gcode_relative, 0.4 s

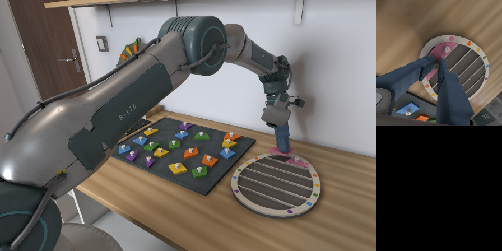R 666 335 59, 7 -28 -96, -34 -91 24, 12. Base. Camera 226 -283 496, 19 88 -43, 97 -24 -7

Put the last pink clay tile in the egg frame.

G91 G1 X1.1 Y0.3 Z-16.3 A0.4 B-0.1 C0.1 S8.3
